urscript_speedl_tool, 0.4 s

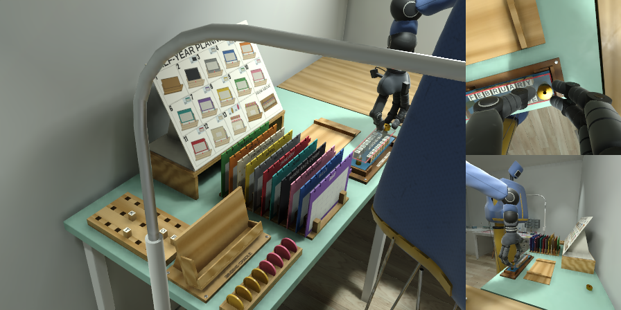R 474 777 1338, 0 100 -1, 83 0 56, 26, tips 0 -25 177, 15 24 178, -15 23 178. Base. Camera 856, 0 56 83, 100 0 0

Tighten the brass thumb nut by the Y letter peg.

speedl(in_tool([-0.003, 0.000, 0.007, 0.01, 0.02, -0.78]), a=5)
rq_move(250)
set_thumb([0.000, 0.016, -0.007])
set_index([0.000, -0.013, -0.005])
set_middle([0.000, -0.009, -0.005])
set_base([0.000, 0.000, 0.000])
